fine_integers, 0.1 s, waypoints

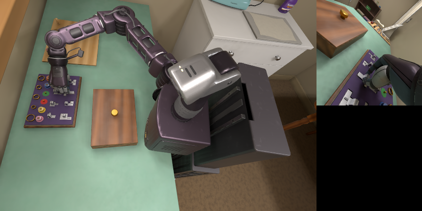R 470 -138 841, 0 5 -100, -19 98 5, 1, tips 13 29 104, 13 49 105, 5 37 60, -8 34 53, -18 33 47. Base. Camera 195 201 1490, -16 -47 -87, -97 -9 23
47032,-13757,84135,-3020,31177,802,144,1278,2893,10406,1324,4885,10531,517,3709,5952,-829,3382,5258,-1788,3319,4746,0,0,0

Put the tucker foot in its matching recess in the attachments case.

47039,-13836,83815,-3022,31185,797,0,1238,3134,10435,1305,4604,10524,515,3698,5928,-840,3400,5325,-1737,3324,4794,38,0,-1
